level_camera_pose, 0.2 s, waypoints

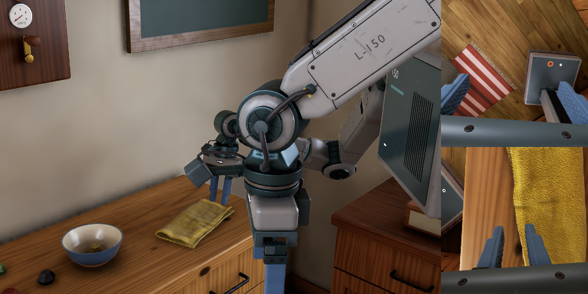R 4 640 1315, -12 97 -19, -86 -1 51, 26. L 63 378 561, 0 100 0, -4 0 100, 110. Camera 730, 0 35 94, 100 -1 0
R501660579488597481414499551026 L516595390500600500496500600110

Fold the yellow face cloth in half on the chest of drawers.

R504666594493599491414499552023
